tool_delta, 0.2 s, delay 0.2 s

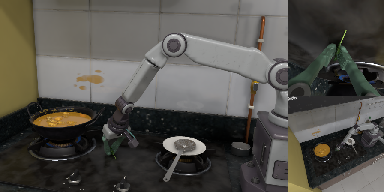R -106 440 889, -25 90 36, -82 0 -57, 3. Camera 1373, 1 25 97, 100 -4 0

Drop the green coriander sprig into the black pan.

R489499477500500500500
